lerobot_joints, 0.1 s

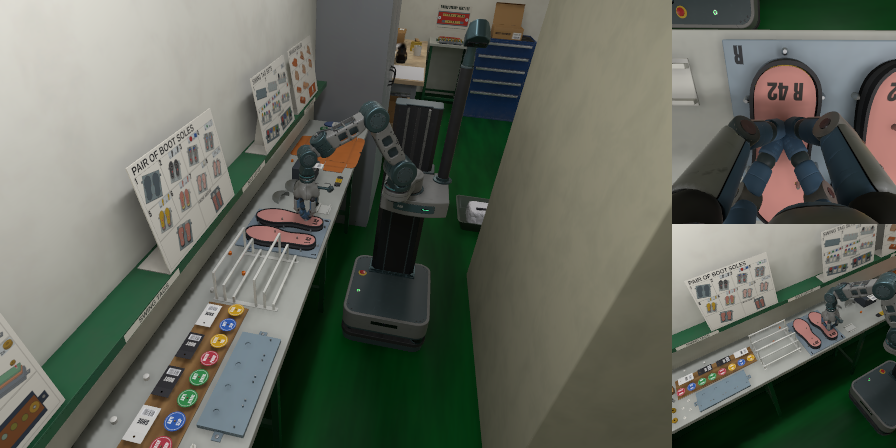R joints 15 49 23 104 0 53 -20, 389 -390 911, 0 0 -100, 71 -70 0, 0, tips 0 -9 159, 12 0 158, 0 9 159, -12 0 159. Torso joints 579. Base. Camera 1790 -31 1855, -81 -14 -56, -20 98 5
{"j1.pos": 14.7, "j2.pos": 49.4, "j3.pos": 23.5, "j4.pos": 103.7, "j5.pos": 0.1, "j6.pos": 53.1, "j7.pos": -19.6, "grip.pos": 0, "thumb_x.pos": 0.0, "thumb_y.pos": -8.9, "thumb_z.pos": 159.0, "index_x.pos": 12.4, "index_y.pos": 0.0, "index_z.pos": 158.5, "middle_x.pos": 0.0, "middle_y.pos": 9.4, "middle_z.pos": 159.0, "ring_x.pos": -11.9, "ring_y.pos": 0.0, "ring_z.pos": 159.1, "t1.pos": 579.1, "forward.pos": 0.0, "left.pos": 0.0, "turn_left.pos": 0.0}

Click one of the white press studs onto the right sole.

{"j1.pos": 14.6, "j2.pos": 49.4, "j3.pos": 24.3, "j4.pos": 104.0, "j5.pos": 0.1, "j6.pos": 52.0, "j7.pos": -19.6, "grip.pos": 0, "thumb_x.pos": 0.0, "thumb_y.pos": -3.5, "thumb_z.pos": 156.3, "index_x.pos": 5.6, "index_y.pos": 0.0, "index_z.pos": 155.3, "middle_x.pos": 0.0, "middle_y.pos": 2.5, "middle_z.pos": 155.6, "ring_x.pos": -3.6, "ring_y.pos": 0.0, "ring_z.pos": 154.8, "t1.pos": 578.9, "forward.pos": 0.1, "left.pos": 0.0, "turn_left.pos": 0.0}
